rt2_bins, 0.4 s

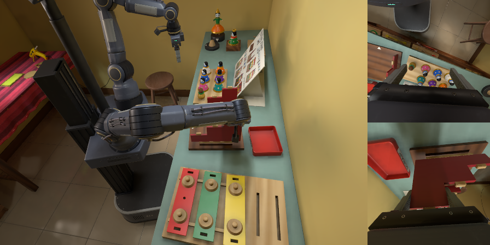R 568 -210 973, 10 56 -82, -98 19 0, 78. L 381 249 1081, 0 0 -100, 0 100 0, 110. Base. Camera 362 -833 1670, -1 69 -72, 99 -11 -12

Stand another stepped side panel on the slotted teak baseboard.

0 128 128 125 128 128 128 101 128 128 128 128 128 128 0 128 128 128
